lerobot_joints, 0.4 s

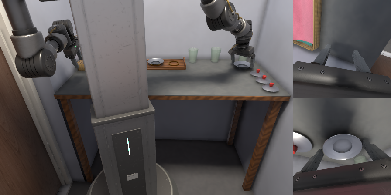R joints -2 34 54 45 -26 -49 35, 240 -804 31, 13 -32 -94, 92 39 0, 110. L joints -10 1 -17 115 6 -86 80, 397 149 132, 32 -13 -94, -88 34 -34, 61. Torso joints 945. Base. Camera -698 55 511, 83 -21 -52, -28 -96 -5
{"right_j1.pos": -2.1, "right_j2.pos": 34.1, "right_j3.pos": 54.3, "right_j4.pos": 45.0, "right_j5.pos": -25.8, "right_j6.pos": -48.9, "right_j7.pos": 34.8, "right_grip.pos": 100, "left_j1.pos": -9.5, "left_j2.pos": 0.9, "left_j3.pos": -17.3, "left_j4.pos": 115.5, "left_j5.pos": 5.8, "left_j6.pos": -86.2, "left_j7.pos": 79.8, "left_grip.pos": 55, "t1.pos": 945.1, "forward.pos": 0.0, "left.pos": 0.0, "turn_left.pos": 0.0}

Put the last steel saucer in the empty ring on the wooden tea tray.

{"right_j1.pos": 0.3, "right_j2.pos": 36.3, "right_j3.pos": 52.7, "right_j4.pos": 38.6, "right_j5.pos": -24.0, "right_j6.pos": -45.7, "right_j7.pos": 32.7, "right_grip.pos": 100, "left_j1.pos": -9.5, "left_j2.pos": 0.9, "left_j3.pos": -17.4, "left_j4.pos": 115.5, "left_j5.pos": 5.8, "left_j6.pos": -86.2, "left_j7.pos": 79.8, "left_grip.pos": 55, "t1.pos": 945.1, "forward.pos": -0.1, "left.pos": 0.0, "turn_left.pos": 0.0}
